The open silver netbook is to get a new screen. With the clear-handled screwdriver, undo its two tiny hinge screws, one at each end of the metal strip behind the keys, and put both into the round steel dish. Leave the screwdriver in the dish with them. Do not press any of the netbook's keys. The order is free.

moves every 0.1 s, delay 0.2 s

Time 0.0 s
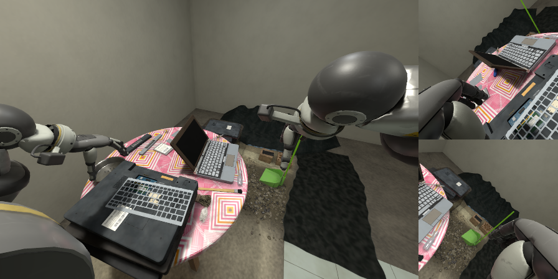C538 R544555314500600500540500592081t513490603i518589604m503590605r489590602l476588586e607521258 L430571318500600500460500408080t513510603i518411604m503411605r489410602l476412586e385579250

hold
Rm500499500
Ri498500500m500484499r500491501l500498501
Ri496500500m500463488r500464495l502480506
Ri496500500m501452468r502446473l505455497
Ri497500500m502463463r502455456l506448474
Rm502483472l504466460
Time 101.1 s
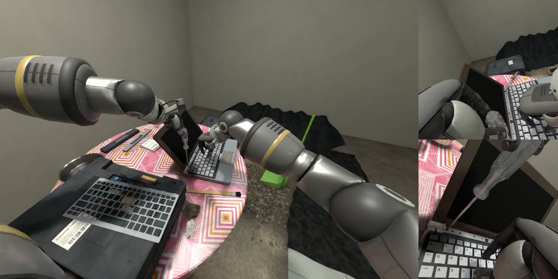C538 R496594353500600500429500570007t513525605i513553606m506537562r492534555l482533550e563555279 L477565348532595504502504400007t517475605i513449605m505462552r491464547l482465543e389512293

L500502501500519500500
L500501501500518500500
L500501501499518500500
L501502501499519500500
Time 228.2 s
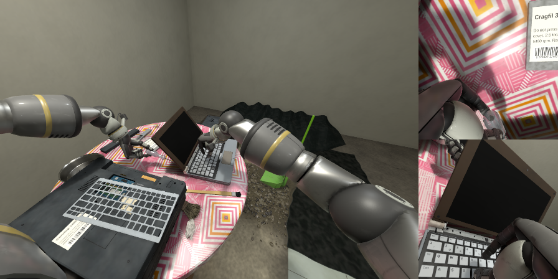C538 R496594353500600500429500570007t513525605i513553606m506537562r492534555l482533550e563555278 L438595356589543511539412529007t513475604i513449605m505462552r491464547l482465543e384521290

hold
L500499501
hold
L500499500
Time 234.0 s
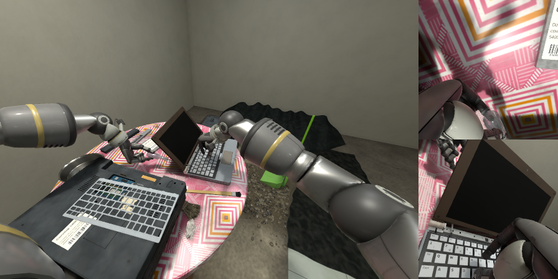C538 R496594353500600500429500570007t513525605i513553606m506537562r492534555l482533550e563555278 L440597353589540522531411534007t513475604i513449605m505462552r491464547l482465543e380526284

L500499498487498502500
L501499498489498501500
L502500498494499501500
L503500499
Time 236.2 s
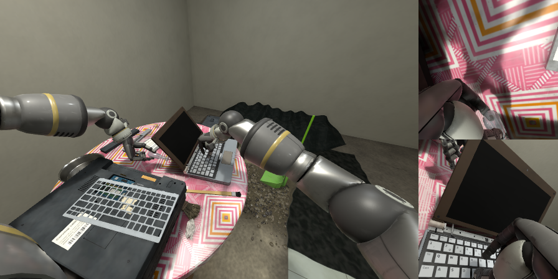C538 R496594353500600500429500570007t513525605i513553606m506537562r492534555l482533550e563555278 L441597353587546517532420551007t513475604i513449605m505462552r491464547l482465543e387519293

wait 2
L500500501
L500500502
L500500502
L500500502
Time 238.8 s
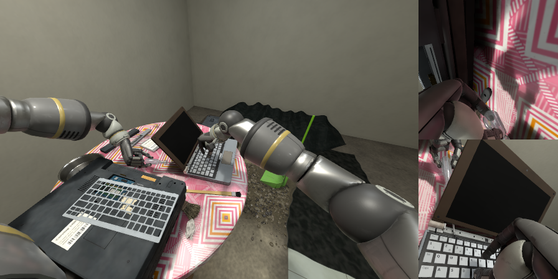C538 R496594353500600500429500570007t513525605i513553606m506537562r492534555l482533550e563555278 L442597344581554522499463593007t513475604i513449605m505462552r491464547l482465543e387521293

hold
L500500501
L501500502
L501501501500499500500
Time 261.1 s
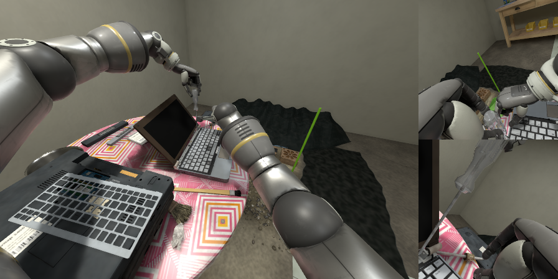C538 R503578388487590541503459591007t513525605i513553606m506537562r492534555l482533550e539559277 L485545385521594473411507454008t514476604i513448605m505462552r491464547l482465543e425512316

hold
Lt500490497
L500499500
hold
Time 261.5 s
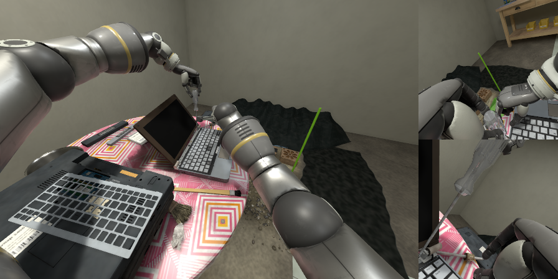C538 R503578388487590541503459591007t513525605i513553606m506537562r492534555l482533550e539559277 L485546385521594473411507454008t514476604i513448605m505462552r491464547l482465543e425512316

hold
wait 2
L500501500
hold
L500502500
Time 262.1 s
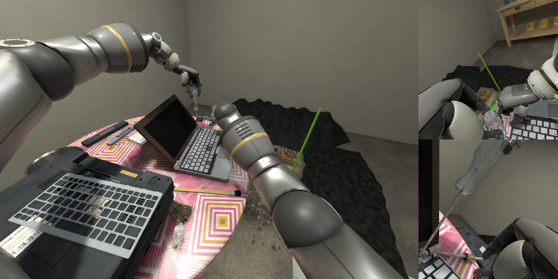C538 R503578388487590541503459591007t513525605i513553606m506537562r492534555l482533550e539559277 L485546385521594473411507454008t513476604i513448605m505462552r491464547l482465543e425512316

hold
L499501500
L499501500
hold
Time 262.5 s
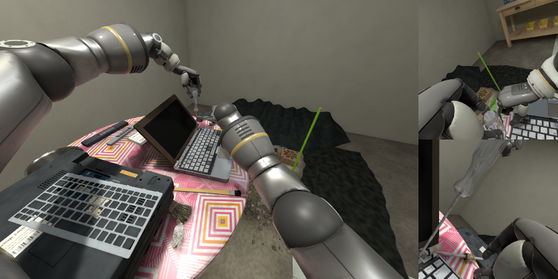C538 R503578388487590541503459591007t513525605i513553606m506537562r492534555l482533550e539559277 L485546385521594473411507454008t513476604i513448605m505462552r491464547l482465543e425512316

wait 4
L501501500
hold
hold
hold
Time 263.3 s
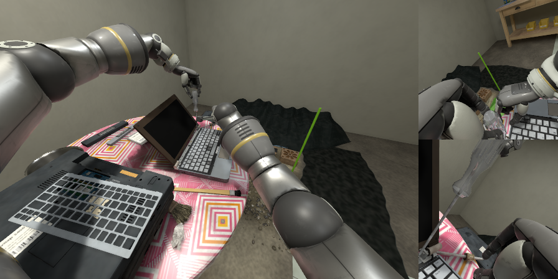C538 R503578388487590541503459591007t513525605i513553606m506537562r492534555l482533550e539559277 L485547385521594473411507454008t513476604i513448605m505462552r491464547l482465543e425513317

L498500499501500500500t500486496i503516494
L496500496504500499500t500483495i503518493
L496501495505503499500
L498501497502508500500
L501500499500512501500
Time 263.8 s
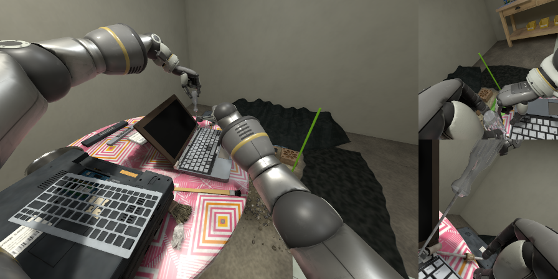C538 R503578388487590541503459591007t513525605i513553606m506537562r492534555l482533550e539559277 L484547384522595476411509455007t513475604i513449605m505462552r491464547l482465543e421513315

L501500500500513501500
L500500500501513500500
L501500500501513500500
L501501500500511501500
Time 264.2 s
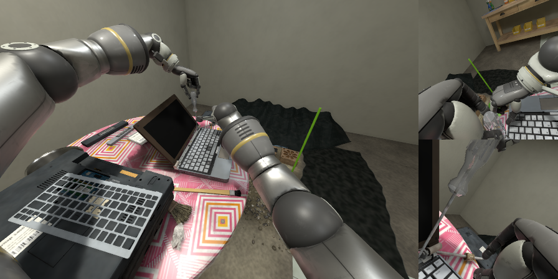C538 R503578388487590541503459591007t513525605i513553606m506537562r492534555l482533550e539559277 L484547383517595474405509471007t512475604i513449605m505462552r491464547l482465543e429514318

R500500500 Lt502483494
L500500500500501500500
hold
hold
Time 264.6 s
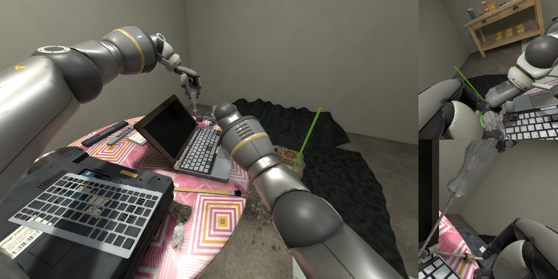C538 R503578388487590541503459591007t513525605i513553606m506537562r492534555l482533550e539559277 L484547383513595473402508483007t512475604i513449605m505462552r491464547l482465543e436515320

L500501501
L500502501
L500503500500495500500
L500504500500488500500
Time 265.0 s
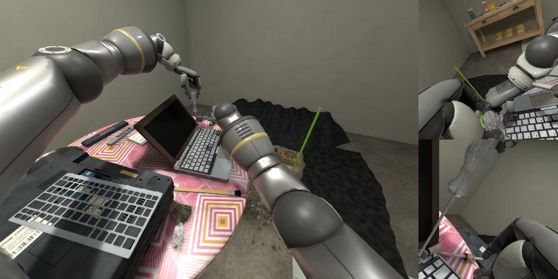C538 R503578388487590541503459591007t513525605i513553606m506537562r492534555l482533550e539559277 L484547384513595473402509483007t512475604i513449605m505462552r491464547l482465543e436515320

L498504500499483499500
L499504500499481499500
L499504500499480499500
L498504500499480499500
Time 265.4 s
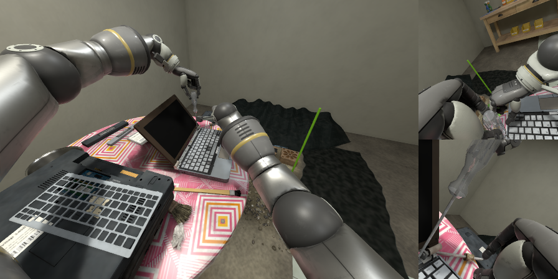C538 R503578388487590541503459591007t513525605i513553606m506537562r492534555l482533550e539559277 L484547384520595476408510462007t512475604i513449605m505462552r491464547l482465543e424513316

L498504500499480499500
L499504500500480500500
L499505500500480500500t504483495
L499505499499481499500
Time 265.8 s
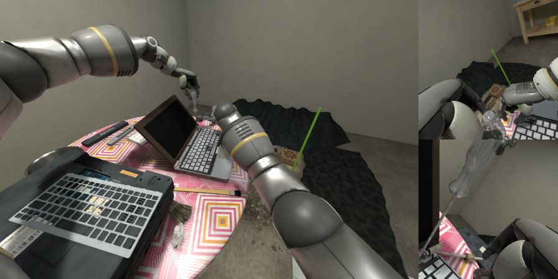C538 R503578388487590541503459591007t513525605i513553606m506537562r492534555l482533550e539559277 L484547384527595483424510436007t511475604i513449605m505462552r491464547l482465543e413511311

L499505499499481499500
L499505500499480499500
L499505499499480499500
L499505499499480499500
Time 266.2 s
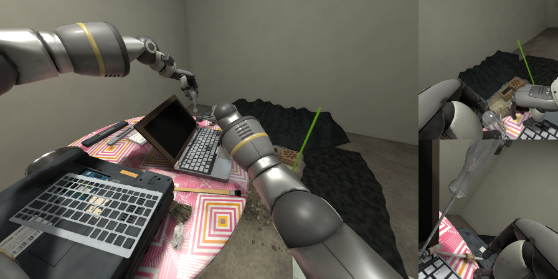C538 R503578388487590541503459591007t513525605i513553606m506537562r492534555l482533550e539559277 L484547384533594491446511417007t511475604i513449605m505462552r491464547l482465543e408506307

L499505499499480500500
L500505499499480500500t507483495
L500505499499480499500
L499505500499480499500
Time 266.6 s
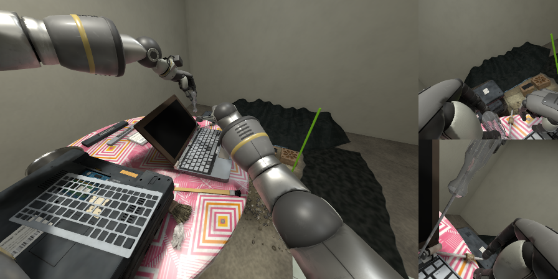C538 R503577388487590541503459591007t513525605i513553606m506537562r492534555l482533550e539559277 L483547384535594500472510404007t510475604i513449605m505462552r491464547l482465543e408498304

L500505500499480499500
L500505499499480500500
L499505499499480500500
L500505500499480499500
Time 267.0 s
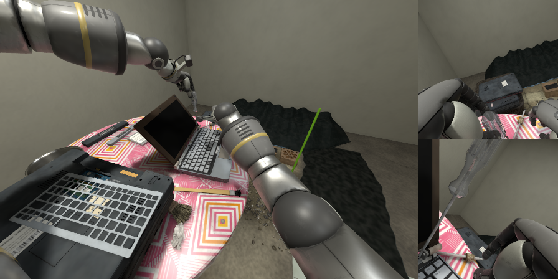C538 R503577388487590541503459591007t513525605i513553606m506537562r492534555l482533550e539559277 L483547383536593509501510400007t510475604i513449605m505462552r491464547l482465543e412491303

L500505500499480499500t509483495
L500506499499480500500
L500505499499480500500
L500505500499480500500
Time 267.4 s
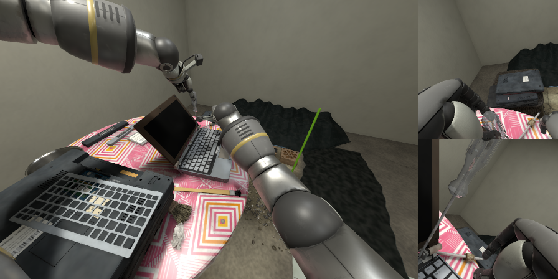C538 R503577388487590541503459591007t513525605i513553606m506537562r492534555l482533550e539559277 L483547383533593519530508405007t511475604i513449605m505462552r491464547l482465543e417487304

L500506500499480499500
L501505499499480499500
L501505499499480500500
L500506500499479500500
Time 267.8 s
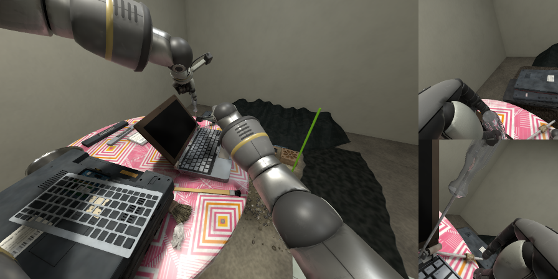C538 R503577388487590541503459591007t513525605i513553606m506537562r492534555l482533550e539559277 L483547383528592527556507418007t511475604i513449605m505462552r491464547l482465543e425484306

L500506499499479499500
L500505499499480499500
L501505500498480500500t509482495i503517494
L501505500498480500500
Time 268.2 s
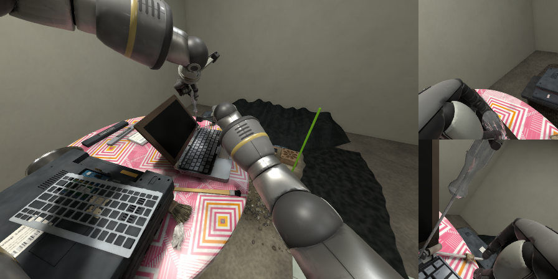C538 R503577388487590541503459591007t513525605i513553606m506537562r492534555l482533550e539559277 L483547383520592533578505438007t511475604i513449605m505462552r491464547l482465543e434483307

L501505500499480499500
L500505500499480499500
L501506500499480499500
L501506500499480499500
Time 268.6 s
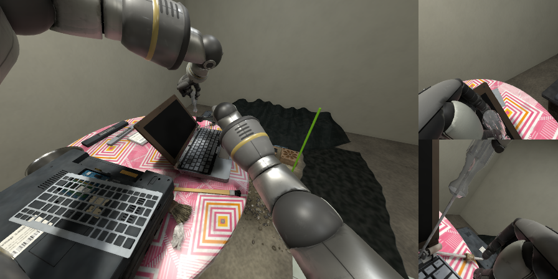C538 R503577388487590541503459591007t513525605i513553606m506537562r492534555l482533550e539559277 L483547383511593536593504463007t511474604i514448606m505462552r491464547l482465543e439490312

L500505500499484500500
Lt510483494i502518493
L499506501499497500500
hold
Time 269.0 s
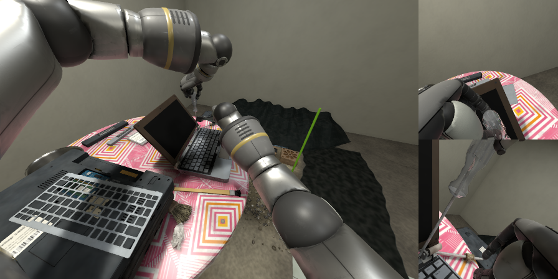C538 R503578388487590541503459591007t513525605i513553606m506537562r492534555l482533550e539559277 L483547383504593537598503483007t512475604i514448606m505462552r491464547l482465543e442498316

L500505501
hold
Le496515504
hold
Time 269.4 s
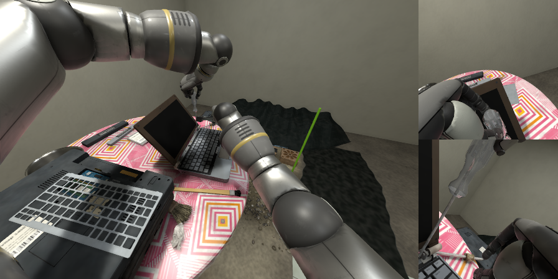C538 R503577388487590541503459591007t513525605i513553606m506537562r492534555l482533550e539559277 L483547383504593537599502484007t514475604i514448606m505462552r491464547l482465543e442499317

hold
hold
hold
hold
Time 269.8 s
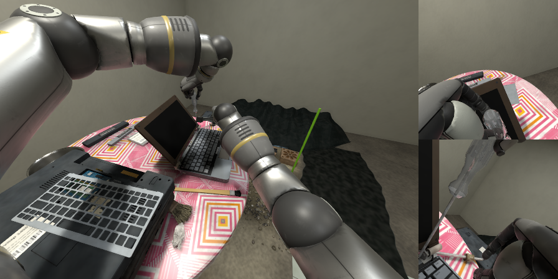C538 R503578388487590541503459591007t513525605i513553606m506537562r492534555l482533550e538559277 L483548383504593537599502484007t514475604i514448606m505462552r491464547l482465543e441503318

hold
hold
hold
L500504501t506483494
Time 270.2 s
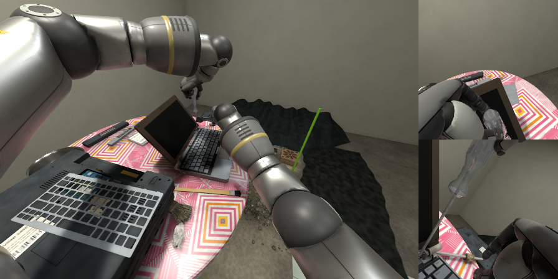C538 R503578388487590541503459591007t513525605i513553606m506537562r492534555l482533550e539559277 L483548383504593537599502484007t514475604i514448606m505462552r491464547l482465543e441503318

L500503501500503501500
L500502501500510501500
L499502500500516501500
L498502500500519501500
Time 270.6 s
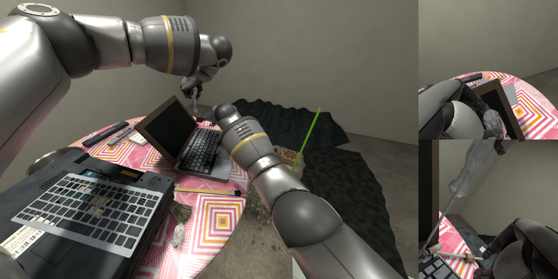C538 R504578388487590541503459591007t513525605i513553606m506537562r492534555l482533550e538559277 L484548383506593537597504476007t514475604i514448606m505462552r491464547l482465543e439502317

L499502501500519500500
L499501501500519500500
L499502501500519501500
L499502501501519501500
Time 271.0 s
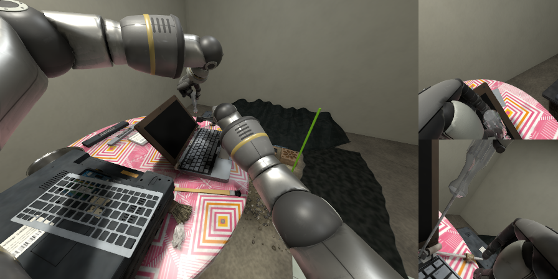C538 R504578388487590541503459591007t513525605i513553606m506537562r492534555l482533550e539559277 L483548383515593534586505450007t515475604i513449606m505462552r491464547l482465543e430502315

L499501501501520500500t500483495i503516494
L499501501500520500500
L500502501500519501500
L500502501501519501500t498483494
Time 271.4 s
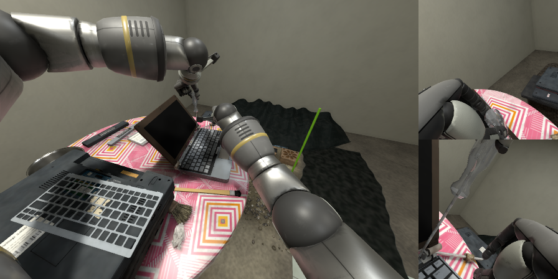C538 R504578388487590541503459591007t513525605i513553606m506537562r492534555l482533550e539559277 L483548383523593529567506426007t519475604i514450605m505462552r491464547l482465543e421503312

L499502501500519500500
L499502501500519500500
L500501501500519501500
L500502501500519501500t497483494i502517493
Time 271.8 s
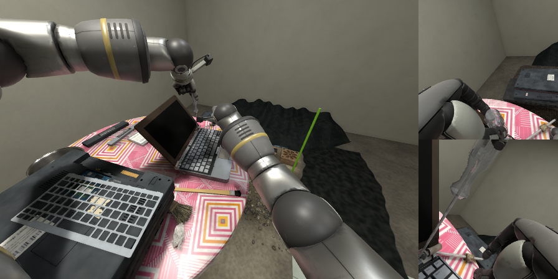C538 R504578388487590541503459591007t513525605i513553606m506537562r492534555l482533550e539559277 L483548384530593522543508410007t518475604i514449605m505462552r491464547l482465543e413505310

L500502501500519500500
L500502501500519500500
L500502502500519501500
L499502502501519501500
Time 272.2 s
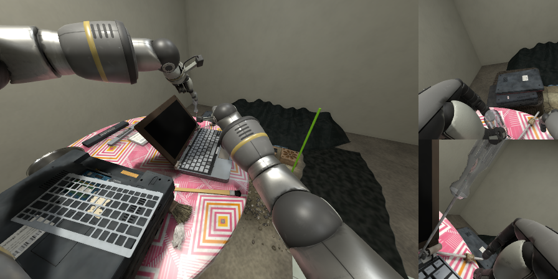C538 R504578388487590541503459591007t513525605i513553606m506537562r492534555l482533550e539559277 L484548383534593513515509402007t517476604i513450605m505462552r491464547l482465543e408507307

L500502501500519500500
L500502501500519501500
L500502501500520501500t497482494
L500501501500520501500
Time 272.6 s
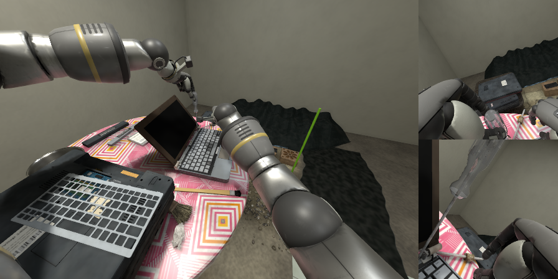C538 R504578388487590541503459591007t513525605i513553606m506537562r492534555l482533550e539559277 L484548384535594504486510402007t516476604i513450605m505462552r491464547l482465543e405508306

L500501502500519501500
L501502502500519500500
L501502501500519500500
L500501501501519501500
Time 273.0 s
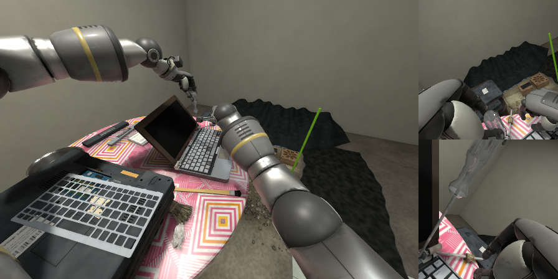C538 R504578388487590541503459591007t513525605i513553606m506537562r492534555l482533550e538559277 L484548384534594494457510410007t514476604i513449605m505462552r491464547l482465543e406511307

L500501501501519501500
L501501501500520501500
L502501501500520501500
L501501500501519501500
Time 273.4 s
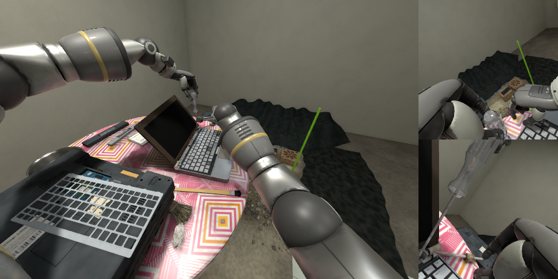C538 R504578388487590541503459591007t513525605i513553606m506537562r492534555l482533550e539559277 L484548384530594486433510427007t514476604i513449605m505462552r491464547l482465543e410514310

L500501500501519501500
L501501501500519501500
L502502501500519501500
L501502500501520501500
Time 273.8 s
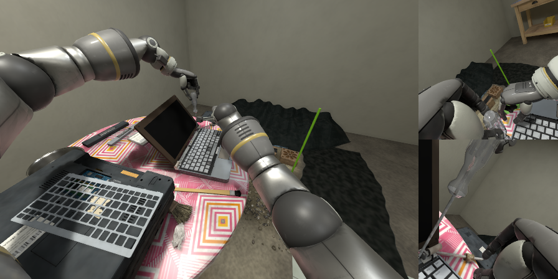C538 R504578388487590541503459591007t513525605i513553606m506537562r492534555l482533550e539559277 L484548384524595478414510449007t514476604i513449605m505462552r491464547l482465543e418516315

L501502500501520501500
L501501501501519502500
L501501501500516502500
L501501500500509501500t499483494
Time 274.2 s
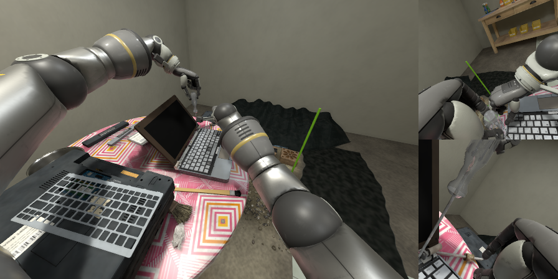C538 R504578388487590541503459591007t513525605i513553606m506537562r492534555l482533550e539559277 L484548384515595474403509477007t514476604i513449605m505462552r491464547l482465543e432517319

hold
hold
hold
hold
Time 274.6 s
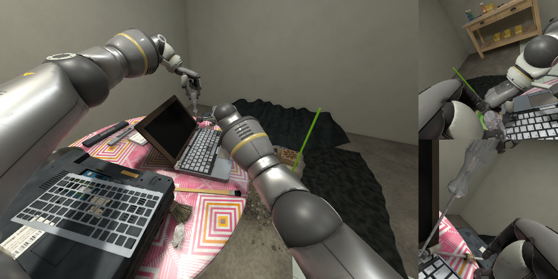C538 R504578388487590541503459591007t513525605i513553606m506537562r492534555l482533550e539559277 L484548384512595473401509485007t513476604i513449605m505462552r491464547l482465543e438517320

L500502501
L500502501500496500500
L499502500499489500500
L497503500499483499500
L498503500500480499500
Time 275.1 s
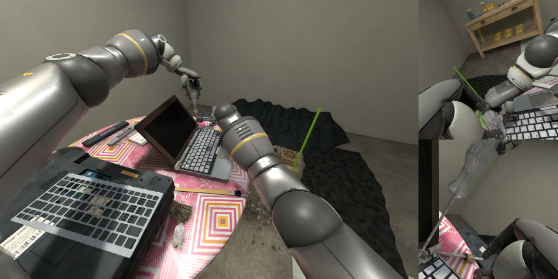C538 R503578388487590541503459591007t513525605i513553606m506537562r492534555l482533550e538559277 L484548384514595473402509481007t513476604i513449605m505462552r491464547l482465543e433517319

L499503500500480500500
L499504500499480499500
L499504500499480499500
L499503500499480499500
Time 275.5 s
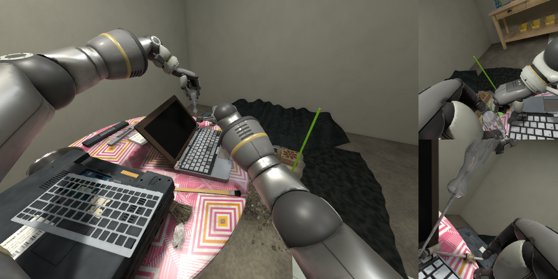C538 R504578388487590541503459591007t513525605i513553606m506537562r492534555l482533550e538559277 L484548384522595478412509454007t511476604i513449605m505462552r491464547l482465543e419516315

L499504500500480499500
L499504500500480499500t504483495
L499504499499480499500
L499504499499480499500
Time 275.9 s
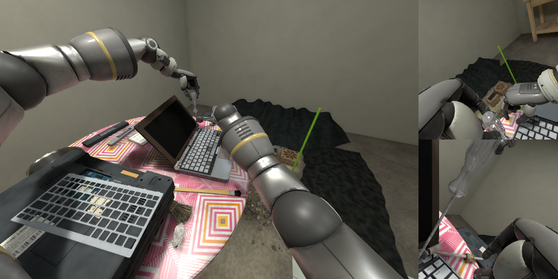C538 R504578388487590541503459591007t513525605i513553606m506537562r492534555l482533550e539559277 L484548384529594484429510430007t509475604i513449605m505462552r491464547l482465543e410514310

L499505500499480499500t506483495
L500505500499480499500
L500504499500480499500
L499505499500480499500
